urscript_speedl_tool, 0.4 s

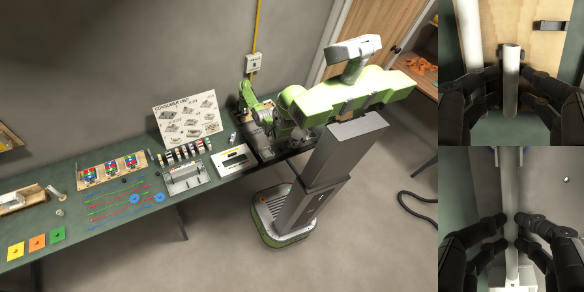R 582 1264 1141, 0 100 0, -91 0 -41, 7, tips 18 -12 147, 18 12 146, -18 11 147, -18 -12 146. L 159 1278 1250, -1 100 0, 40 0 -91, 24, tips 19 20 147, 18 -20 147, -18 -20 146, -18 20 146. Base. Camera 2161, -1 80 60, 100 1 0

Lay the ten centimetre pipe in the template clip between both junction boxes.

speedl(in_tool([0.000, 0.000, 0.000, 0.00, 0.00, 0.00]), a=5) # right
rq_move(240) # right
set_thumb([0.000, 0.000, 0.000]) # right
set_index([0.000, 0.000, 0.000]) # right
set_middle([0.000, 0.000, 0.000]) # right
set_ring([0.000, 0.000, 0.000]) # right
speedl(in_tool([0.001, 0.001, 0.011, 0.00, 0.00, 0.00]), a=5) # left
rq_move(251) # left
set_thumb([0.000, -0.008, 0.000]) # left
set_index([0.000, 0.011, -0.002]) # left
set_middle([0.000, 0.011, -0.002]) # left
set_ring([0.000, -0.010, -0.002]) # left
set_base([0.000, 0.000, 0.000])
